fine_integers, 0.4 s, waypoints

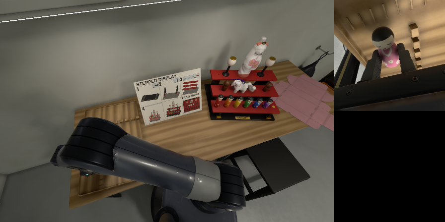R 117 501 99, 7 -22 -97, 94 33 -1, 31. Base. Head 6 57. Camera 9 164 825, 54 6 -84, 10 -99 0
11745,50084,9870,17036,24086,-2111,3110,0,0,0,1049,9953

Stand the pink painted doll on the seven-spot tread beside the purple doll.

17526,38687,16700,18783,24002,-1878,0,-4,5,1,1043,9951
